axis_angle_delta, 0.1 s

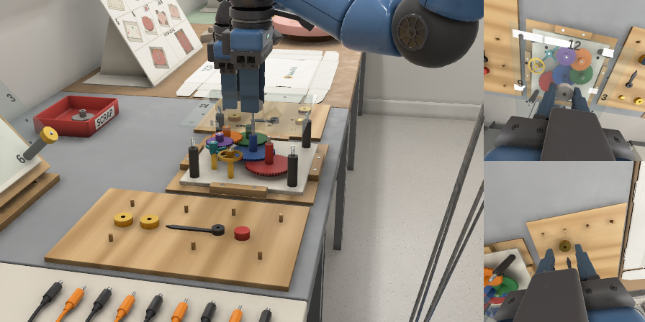R 518 -236 53, 0 0 -100, -1 -100 0, 42. L 433 -27 122, 0 0 -100, 0 -100 0, 33. Base. Camera 231 913 440, 21 -89 -40, -97 -22 -1

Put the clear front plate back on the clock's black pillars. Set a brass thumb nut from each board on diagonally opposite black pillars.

right position: 0.0 0.0 0.0
left position: -0.1 0.0 -0.5; gripper: 0.0
base: 0.0 0.0 0.0
